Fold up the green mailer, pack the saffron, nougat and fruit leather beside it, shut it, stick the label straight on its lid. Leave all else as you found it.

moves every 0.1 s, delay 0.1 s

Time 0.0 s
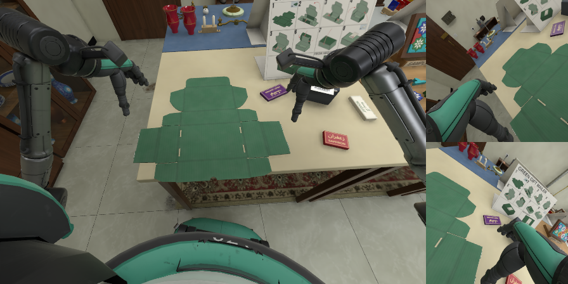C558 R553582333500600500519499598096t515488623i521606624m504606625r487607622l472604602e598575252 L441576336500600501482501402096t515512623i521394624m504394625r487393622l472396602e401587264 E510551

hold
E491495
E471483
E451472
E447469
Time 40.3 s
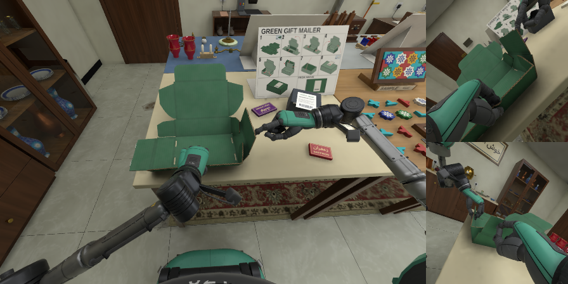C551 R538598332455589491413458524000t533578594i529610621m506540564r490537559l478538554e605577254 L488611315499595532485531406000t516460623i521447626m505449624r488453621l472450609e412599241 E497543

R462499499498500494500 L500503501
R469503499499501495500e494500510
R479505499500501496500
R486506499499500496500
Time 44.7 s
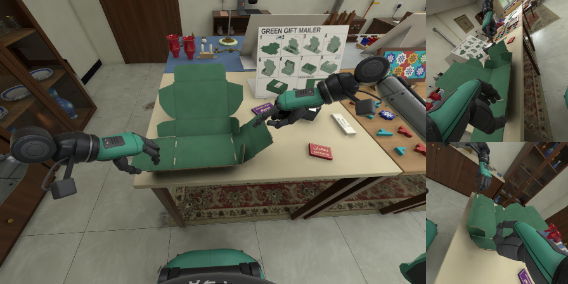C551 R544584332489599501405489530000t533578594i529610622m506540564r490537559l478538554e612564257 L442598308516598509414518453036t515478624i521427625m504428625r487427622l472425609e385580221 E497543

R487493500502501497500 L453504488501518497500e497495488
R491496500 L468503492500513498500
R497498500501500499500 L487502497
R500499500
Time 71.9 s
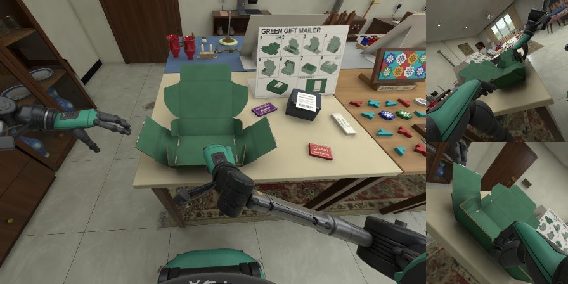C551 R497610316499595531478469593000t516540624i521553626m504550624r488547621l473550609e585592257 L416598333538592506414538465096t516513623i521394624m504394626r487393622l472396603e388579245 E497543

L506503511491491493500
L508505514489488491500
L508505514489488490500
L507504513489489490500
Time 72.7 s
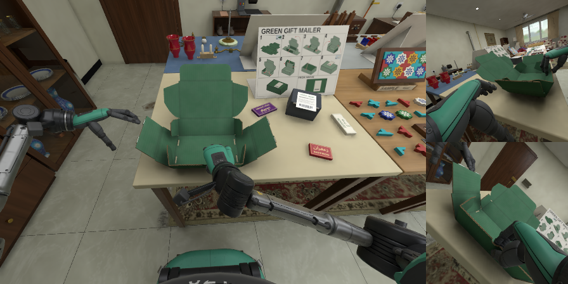C551 R497610316499595531477469593000t515540624i520553626m503550624r487547621l473550609e585592257 L424602344563577494445539426096t516513623i521394624m504393626r487393622l472396602e394583250 E497543

L508504513489489491500
L507504513489488491500
L507505513489488491500
L507506512489488491500
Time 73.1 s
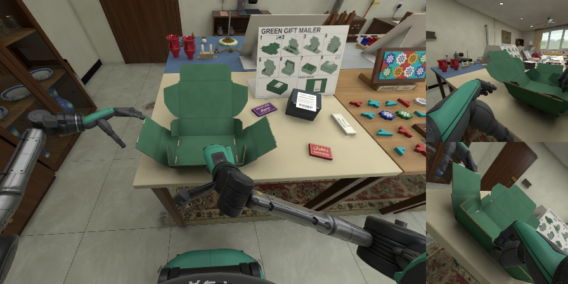C551 R497610316499595531477469593000t515540624i520553626m503550624r487547621l473550609e585592257 L427604349573568493461533414096t516513623i521394624m504393626r487393622l472396602e397585252 E497543

L508505512489488491500
L508505512489489491500e504503500
L508505513489489491500
L508505513489488491500
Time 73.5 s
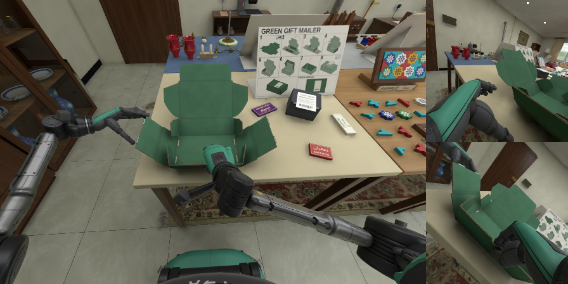C551 R497610316499595531477469593000t515540624i520553626m503550624r487547621l473550609e585592257 L430606355583556495480521404096t516513623i521394624m504393626r487393622l472396602e399587252 E497543

L508505512489488491500
L508505511489489491500
L511505511490490491500
L526506508494498495500
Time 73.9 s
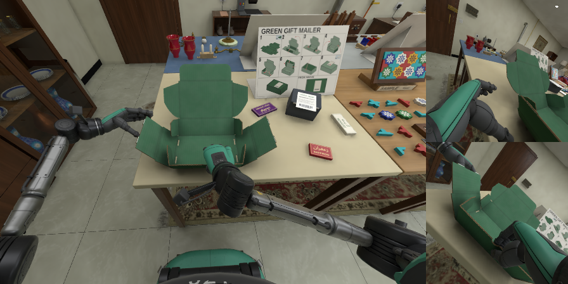C551 R497610316499595531477469593000t515540624i520553626m503550624r487547621l473550609e585592257 L434608360590544501499506400096t516513623i521394624m504393626r487393622l472396602e402589252 E497543

R500500500499500500500 L539506505499507499500
R500501501495500500500 L533504504501511501500
R500502503490500499500 L518501503501511502500
R500503506486500499500 L510500503500511502500
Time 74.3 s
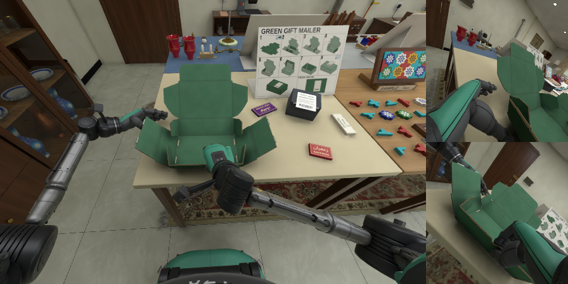C551 R497610317499597524478476594000t515540624i520553626m503550624r487547621l473550609e583592259 L447609361589544490486506401096t516513623i521394624m504393626r487393622l472396602e407588260 E497543

R500504508485500499500 L509501504499511501500
R500505510485500499500 L510501505500511501500
R501506510485500499500 L509501504500510502500
R501506507490500500500 L506500503
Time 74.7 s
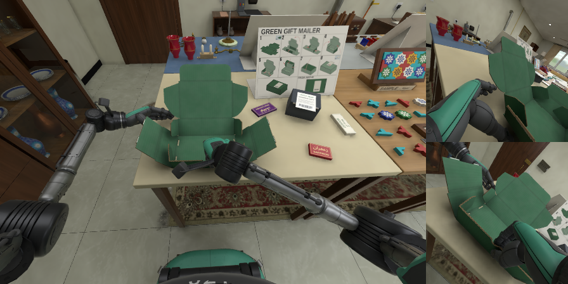C551 R497610320499600502478498597000t515540624i520552625m504550623r488547621l473550609e578592264 L452610362585545474469505405096t516513623i521394624m504393626r487393622l472396602e411584270 E497543

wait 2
Rt498530485i499477488 L500500501500500500500
hold
L500500501
Rm501496499
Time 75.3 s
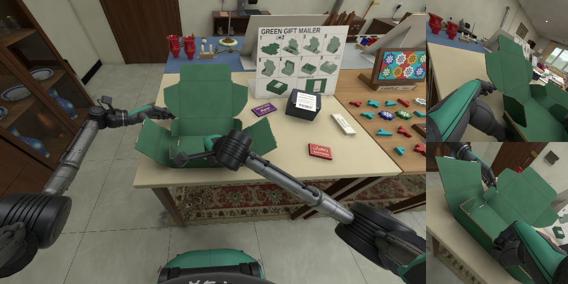C551 R497610320498600501478499598000t515539624i520552625m504550624r488547621l473550609e578592265 L452610362585545474469505405096t516513623i521394624m504393626r487393622l472396602e412583270 E497543

hold
L499501501
R500507500499499499500 L499502502
hold
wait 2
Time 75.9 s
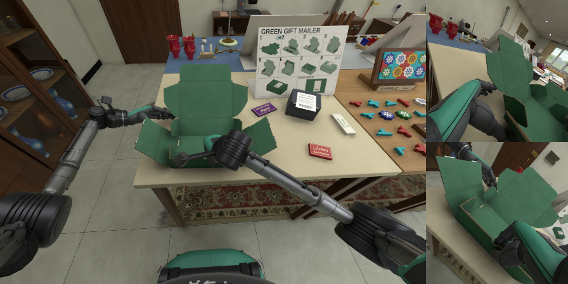C551 R497610320499600500477499597000t515539624i520552625m504550624r488547621l473550609e578592265 L452610363585545474469505405096t516513623i521394624m504393626r487393622l472396602e412583271 E497543

R501507501 L511500503500508502500
L520499503501515503500
R501507502 L519498490502516502500
L511499475502513500500
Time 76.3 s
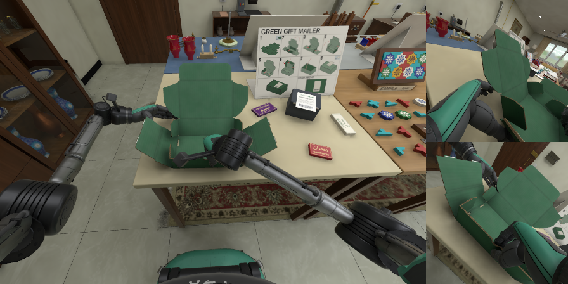C551 R497610320499600500477499597000t515539624i520552625m504550624r488546621l473550609e578592265 L457610362580547463456505410096t515513623i521394624m504393626r487393622l472396602e416578277 E497543

R500507501500502499500 L505500473501507497500t500499500
R500507501500504499500 L504499480500503495500
R501507502499505500500 L505499487499502494500
R501507502499504500500 L505499491497502494500
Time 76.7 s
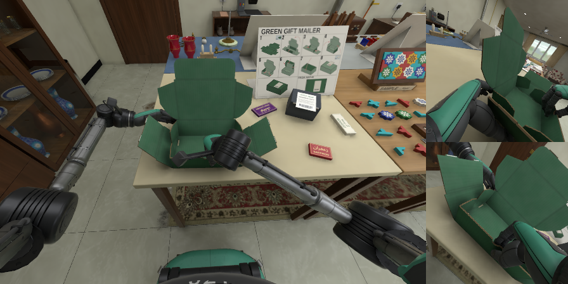C551 R497610320499600501481499598000t515539624i520552625m504550624r487547621l473550609e576592265 L459609352578545456448508415096t515512623i521394624m504393626r487393622l472396602e414584271 E497543

R501507502499503500500 L504499495492502495500
L503498498487501496500t501500500
L503497500485500496500
L503497500484500496500i501503501m500501500r500501500
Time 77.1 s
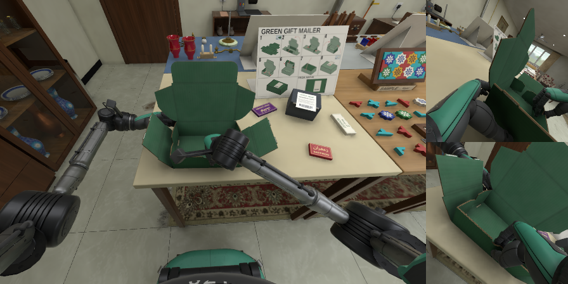C551 R497610321498600500484500599000t515539624i520552625m504550624r487548622l473550609e576592265 L461608350580532450447501415096t514512623i520393624m504393626r487393622l472396602e415583272 E497543

L502497501484500497500t502499500
L502496503484499497500t502498501i501504502m500502500r500501500l500501501
L503495504484498498500i501504502m500501500
L503496503484498498500t502496501i501505502m500501500r500501500
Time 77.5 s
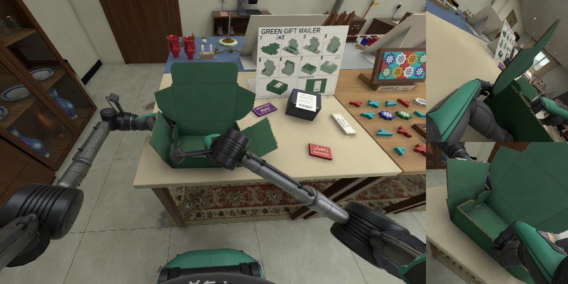C551 R497610321499600500484500599000t515539624i520552625m504550624r487548622l473550609e576592265 L462606350582515445448483416096t515512623i521395624m504395626r487394622l472396603e417582275 E497543

L504496503485497499500t502495501m500501500
L505496504486495500500t501495501i500504501m500502500r500502500l500501501e495501496
L505496505486494501500t501496501e494502494
L505495505488493501500t500495502i500498499m500502500
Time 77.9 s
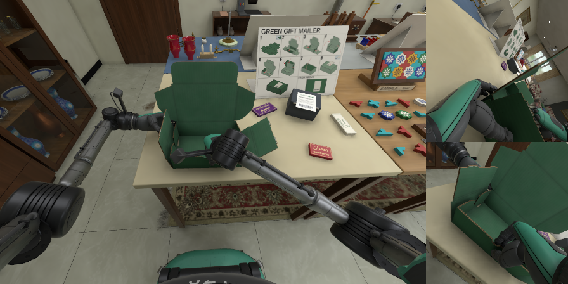C551 R497610321499600500484500599000t515539624i520552625m504550624r487548622l473550609e576592265 L464603352586501449453464420093t516507624i521402627m504397625r487396622l472398604e416582274 E497543

L507494502493490503500t499499501i500496499m500502500r500502499l500501501
L509492499497486506500i500493498m500502500l500502501
L510495498499483507500t500495501i500498499r500502500l500503501
L510499498499483507500t501493501i500501500
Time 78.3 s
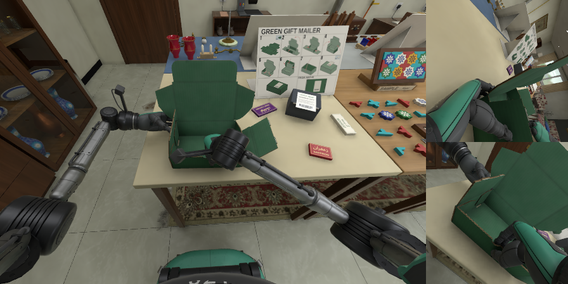C551 R497610321499600500484500599000t515539624i520552625m504550624r487548622l473550609e576592265 L467601352593504463469456416094t514507625i521397625m504398625r487397621l472400605e410588263 E497543

L510503500499483507500t501492501i500503501m500501500r500502501l500497498
L509506501499484507500m500502500l500502501
L507507501501489505500t501492501i500503501m500502500l500503502
L505506501505495502500t500494501
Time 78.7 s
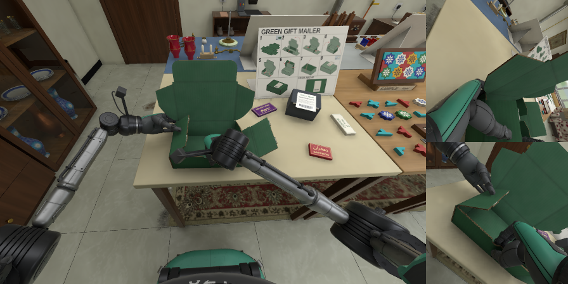C551 R497610321499600500484499599000t515539624i520552625m504550624r487548622l473550609e576592265 L470602353598513485493453412088t515503625i521400626m504400625r487400622l473400604e407591255 E497543

L505506500506497501500l499497498
L505506500506498502500l499500500
L504506501506502502500
Rr501496498 L503506502505505502500l499502501
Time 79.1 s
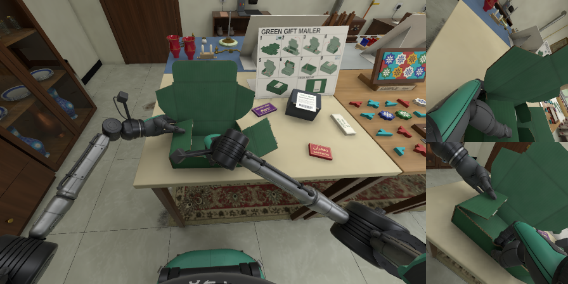C551 R497610321499600500484499599000t515539624i520552625m504550625r487548622l473550609e576592265 L471604353598517489496462407084t517501625i521402627m504401625r487400622l473400605e408592253 E497543

L501506503505506503500
L500506503505505504500t498495500m500501500l500501501
L500505503503503502500t497494501i500501500l500501500
L499504502501502501500t496492501i500502500m500501500
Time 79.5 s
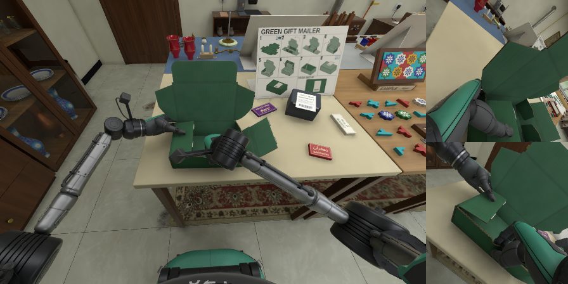C551 R497610321498600500484499599000t515539624i520552625m504550625r487548622l473550609e576592265 L471604354596521484492467406085t520502625i521402627m504401625r487400622l472403606e409592255 E497543

Lt495490501i500502500m500502500l500497499
L499504502501500501500t495489500i500502500m500502500l499500500
Lt495488500i500503500m500502500l500501501
Lt495488500i500503500m500503500r500501500l500497499
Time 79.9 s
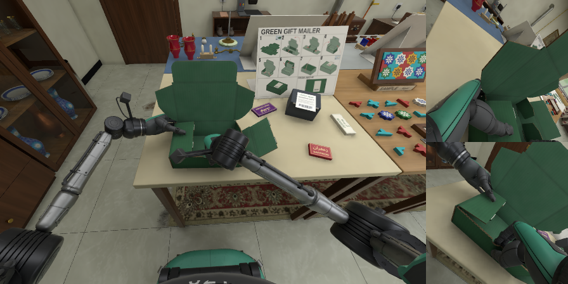C551 R497610321498600500484499599000t515539624i520552625m504550625r487548622l473550609e576592265 L471605354596521483491468406077t520497626i521406627m504403625r487400622l472403606e409592255 E497543

Lt496487500i500504500m500504500l500503501
Lt496486500i500505500m500504500l500501500
Lt496485499i500505500m500504500r500501500l500502501
Lt496485499i500505500m500504500l500502501
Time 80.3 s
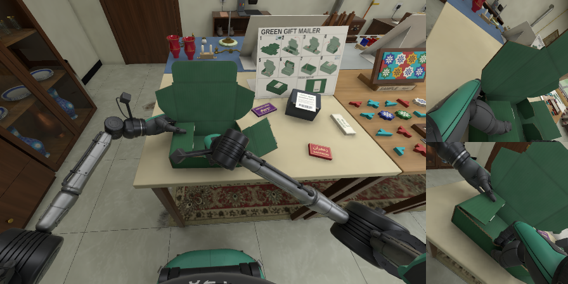C551 R497610321498600500484499599000t515539624i520552625m504550625r487548622l473550609e576592265 L471605354596521483491468406065t521490626i521412627m504408625r487400622l473407608e409592255 E497543

Lt496485497i500506499m500506499r500502500
Lt496484497i500508499m500508500l500501501
Lt496482496i500511498m500510499r500502500l500501501
Lt496482495i500513498m500511499r500502500l499502501
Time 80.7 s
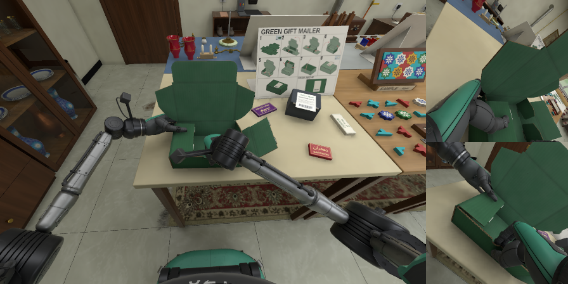C551 R497610321498600500484499599000t515539624i520552625m504550624r487548622l473550609e576592265 L471605354596522484491468406041t520474623i521420626m504417625r488403622l473409608e409592255 E497543

Rt500530484m500496497 Lt497489497i500511498m500510499l499501500
Lt497498500i500506499l500501500
Lt497503501i500502500m500505500
Lt497504501
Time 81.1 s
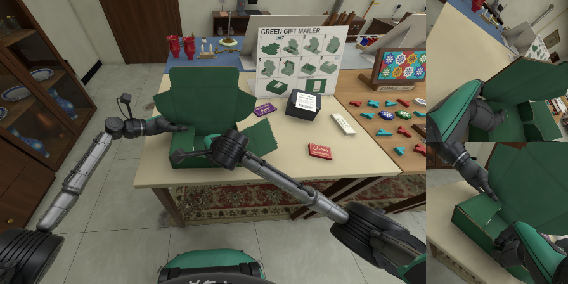C551 R497610321498600500484500599000t515539623i520552625m504551624r487548622l473550609e576592265 L471605354596522484491468406027t519468622i521428624m504424625r488404622l473414610e409592255 E497543

L500501500t497505501i500499500l499496499
Lt497505502i500499501r500499500
R501506500500500499500 L500502499t497506502i500498501m500502500
L500502496
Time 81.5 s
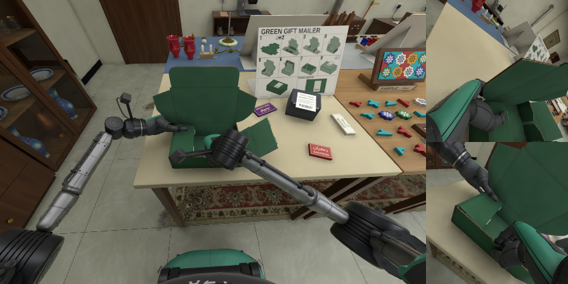C551 R497610321499600500484499599000t515539623i520552625m504550624r487548622l473550609e576592265 L471605354596522484491468406031t518472623i521427625m504425625r488404622l473410609e409592255 E497543

L500502493503500500500t497504500r500499500
L500504492509500501500t497503500i500499500
L500506493514500501500
L501507494516501501500r500499500
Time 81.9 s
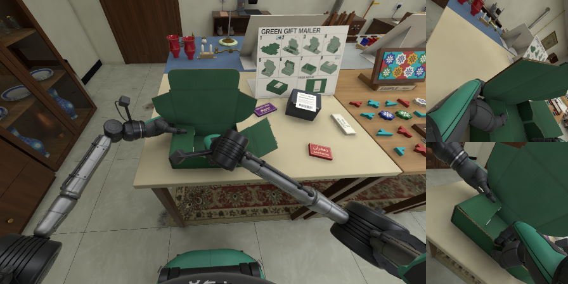C551 R497610321499600501484499599000t515539623i520551625m504551624r487548622l473550609e576592265 L471606352596525487492480402036t519475624i521425626m505423626r488403622l473410609e409594251 E497543

L501507494514501501500
L501507495508501500500
Lr500499500
Lt493503500
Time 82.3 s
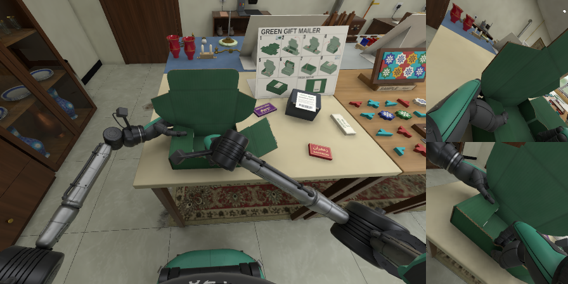C551 R497610321499600501484499599000t515539623i520551625m504551624r487548622l473550609e576592265 L470606351596527490492492401036t523474624i521423626m504423626r488402622l473410609e410596248 E497543

hold
Rt499520492i499485493m500498499r501497499 Lr500499500
Rt500505499i500496499m500499500r500499500
R500505500t500499500i501501500m500501500r500501500l500501500 Lr500499499
R501504500t500499500i501501500m500502500r500502500l500502500 Lr500498499
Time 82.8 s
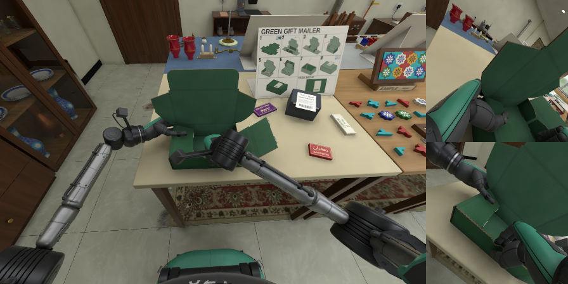C551 R497611320499600500484500599001t515536624i520552625m504551624r487549622l473550609e576592265 L471606351596527490492492401036t523474624i521423626m504423626r487400622l473410609e410595248 E497543

R500501500t500502499i500500499m500500499r500500499l500501500 Lr500499500
R500499500t500501499i500501500m500501500r500501500l500501500 L502506497501500499500
R500498500t500498499i500504500m500504500r500504500l500504500
R500497500t500491499i500512500m500512501r500514500l500513500
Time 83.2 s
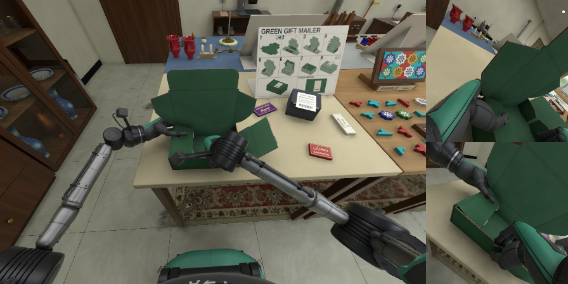C551 R497611320499600500484500599004t515535624i520554625m504553624r487550622l473552609e576593265 L471606351596527490492492401037t523475624i521424626m504423626r487399622l473410609e410596248 E497543

R500494500t500496500i500506500m500506501r500511500l498510500
R500484500t500493500i500508500m500509501r500512500l498512500e498496509
R500474500t500496501i501505501r500507500l500508500
R499470501t500491501i501510501m500511501r500510500l500510500
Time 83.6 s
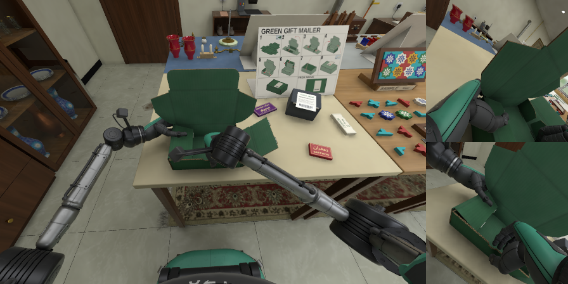C551 R497602320499600500484499599025t515526624i521566626m504565625r487566621l472569609e575591268 L471606350596527490492492401038t523477624i521424626m504423626r487399622l473410609e410596248 E497543

R499473501500498500500t500497500i500504500m500504500r500504500l501504500
R497482502503492502500t500495500i500506499m500506500r500506500l501506500
R495491503505487503500t500499500i500502500m500502500r500502500l501502500
R495494504506485503500t500497500i500504500m500504500r500504500l500504500
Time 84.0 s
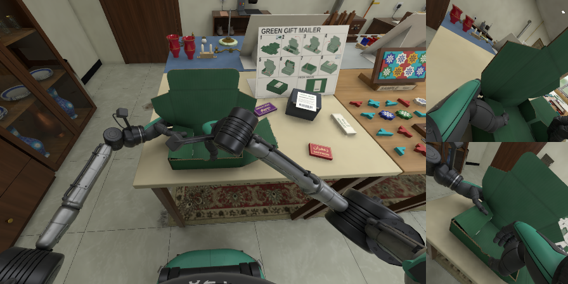C551 R496595321496600505471494596036t514521624i521572625m504572625r487573622l473575610e575589270 L471606350596527490492492401038t523477624i521424626m504423626r487399622l473410609e410596248 E497543

R496494505506484504500t501497500i500503500m500503500r500503500l500503500
R495494505506484504500
R495495505506485504500t500497500i500502500m500502500r500502500l500502500
R495495505506485504500
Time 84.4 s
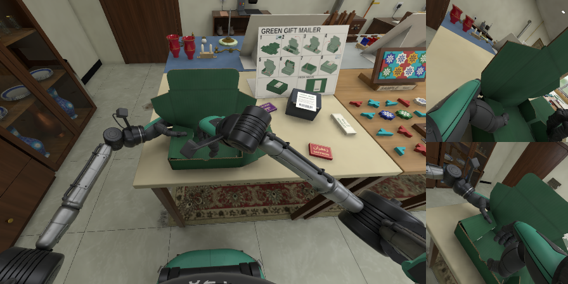C551 R493593323489599513450484585042t515518624i521575625m504575625r487576622l473578610e581587269 L471606350596527490492492401038t523477624i521424626m504423626r487399622l473410609e410596248 E497543

R495495504506484504500i500502500m500502500r500502500l500502500
R495494504507484504500
R495495505506485504500t500498500i500502500m500502500r500502500l500502500
R495495505506485504500
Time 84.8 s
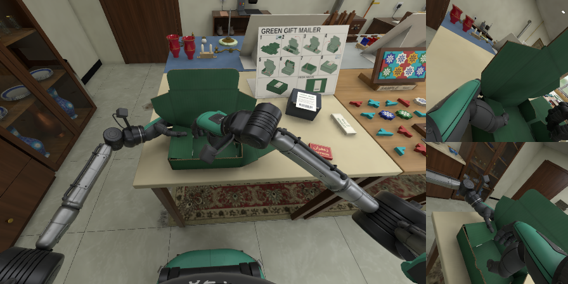C551 R491591325482597518435475571045t515517624i521577625m503577625r487578622l473580610e587585267 L471606350596527490492492401038t523477624i521424626m504423626r487399622l473410609e410596248 E497543

R494495505505485504500t500498500i500502500m500502500r500502500l500502500
R489498503503484502500
R484500502500484500500t500498500i500502500m501502500r500502500l500502500
R481501501499485498500 L500506498
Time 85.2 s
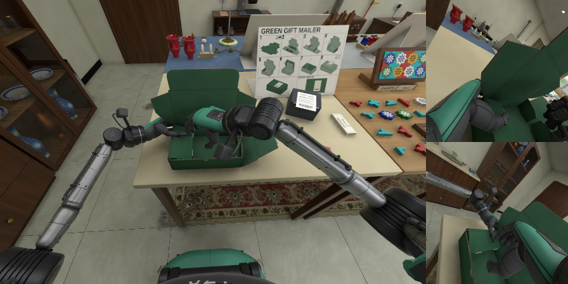C551 R486589326475595517421470553049t515515624i521579625m504579625r487580622l473582610e587582270 L471606350596527490492492401038t523477624i521424626m504424626r487399622l473410609e410596248 E497543

R481501501499485498500t500498500i500502500m500502500r500502500l500502500
R481500501499484499500t500498500
R482500501499484499500t500497500i500502500m500502500r500502500l500502500
R482501501500484499500t500498500i500502500
